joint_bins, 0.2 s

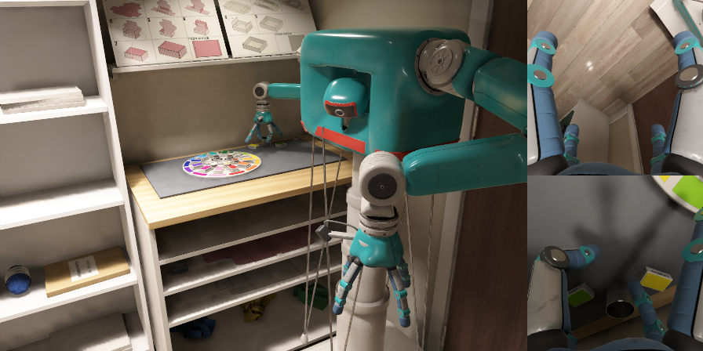R joints -45 39 52 92 59 -91 33, -5 -706 68, 0 0 -100, 16 -99 0, 43, tips 0 -28 123, 93 0 112, 0 28 123, -94 0 111. L joints 22 80 -39 116 -106 78 -50, 343 424 108, 0 0 -100, 0 -100 0, 126, tips 0 73 123, 73 0 123, 0 -73 123, -73 0 123. Torso joints 528. Base. Camera 753 869 550, -40 -85 -35, -90 44 -4

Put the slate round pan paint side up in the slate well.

117 127 141 101 137 137 100 88 128 128 128 128 128 128 128 128 128 128 128 128 128 128 128 128 128 128 128 255 128 128 128 128 128 128 128 128 128 128 128 128 128 128 128 128
